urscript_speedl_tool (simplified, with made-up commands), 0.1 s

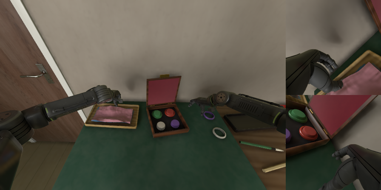R 341 537 469, -2 100 2, -53 -2 85, 78, tips 13 -6 104, 20 84 106, 5 85 105, -8 34 55, -18 33 50. L -158 482 487, 1 99 14, -9 14 -99, 30, tips 13 -18 105, 20 -61 105, 5 -61 105, -8 -33 56, -18 -32 50. Base. Head 0 41. Camera 605, 0 66 75, 100 0 0

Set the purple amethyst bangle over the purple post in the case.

right: speedl(in_tool([-0.159, -0.081, 0.032, 0.02, -0.02, 0.19]), a=5)
right: rq_move(7)
right: set_thumb([0.000, 0.000, 0.000])
right: set_index([0.000, 0.000, 0.000])
right: set_middle([0.000, 0.000, 0.000])
right: set_ring([0.000, 0.000, 0.000])
right: set_little([0.000, 0.000, 0.000])
left: speedl(in_tool([0.000, 0.000, 0.000, 0.00, 0.00, 0.00]), a=5)
left: rq_move(160)
left: set_thumb([0.000, 0.000, 0.000])
left: set_index([0.000, 0.000, 0.000])
left: set_middle([0.000, 0.000, 0.000])
left: set_ring([0.000, 0.000, 0.000])
left: set_little([0.000, 0.000, 0.000])
set_base([0.000, 0.000, 0.00])
set_head([0.00, 0.00])
